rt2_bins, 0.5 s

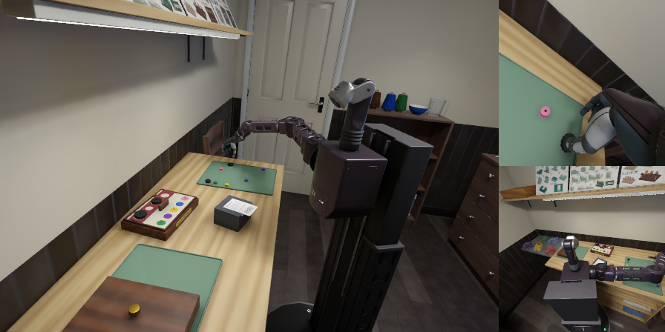R 307 -695 79, 1 0 -100, 83 -56 0, 28, tips 13 12 105, 13 67 105, 5 36 62, -8 33 55, -18 33 50. Base. Camera 566 743 669, -24 -88 -41, -97 22 8

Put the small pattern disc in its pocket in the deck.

0 120 118 111 129 128 123 168 128 128 128 128 128 128 128 128 128 128 128 128 128 128 128 128 128 128
